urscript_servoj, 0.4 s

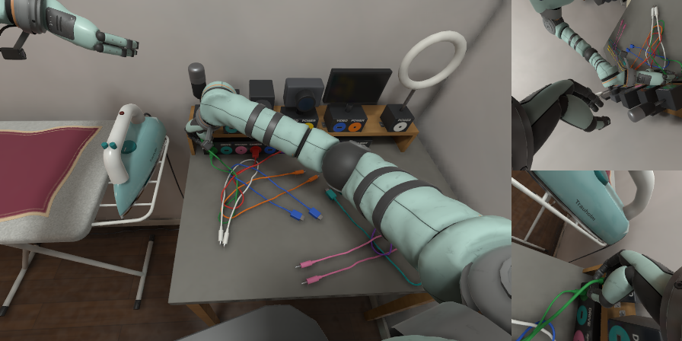R joints 62 23 -44 68 65 -75 20, 622 -59 100, 6 -18 -98, 73 68 -7, 0, tips 14 33 91, 16 42 91, 5 37 56. L joints 84 32 -32 47 147 -100 -101, 637 47 380, 53 -66 -53, 78 63 0, 20, tips 13 -23 105, 18 -55 105, 4 -56 105. Torso joints 266. Base. Head -19 46. Camera 122 -26 606, 57 -22 -79, -32 -95 3
servoj([1.0838, 0.4046, -0.7710, 1.1877, 1.1377, -1.3120, 0.3539]) # right
rq_move(255) # right
set_thumb([0.014, 0.033, 0.091]) # right
set_index([0.016, 0.042, 0.091]) # right
set_middle([0.005, 0.037, 0.056]) # right
servoj([1.4628, 0.5578, -0.5552, 0.8153, 2.5666, -1.7484, -1.7630]) # left
rq_move(192) # left
set_thumb([0.013, -0.023, 0.105]) # left
set_index([0.018, -0.055, 0.105]) # left
set_middle([0.004, -0.056, 0.105]) # left
set_torso([0.266])
set_base([0.000, 0.000, 0.0000])
set_head([-0.3319, 0.8113])

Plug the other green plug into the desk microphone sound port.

servoj([1.0493, 0.4320, -0.7794, 1.2823, 1.0967, -1.3350, 0.4184]) # right
rq_move(254) # right
set_thumb([0.015, 0.037, 0.089]) # right
set_index([0.017, 0.039, 0.089]) # right
set_middle([0.005, 0.037, 0.054]) # right
servoj([1.4624, 0.5583, -0.5553, 0.8173, 2.5662, -1.7476, -1.7623]) # left
rq_move(191) # left
set_index([0.018, -0.056, 0.106]) # left
set_base([0.000, 0.000, 0.0001])
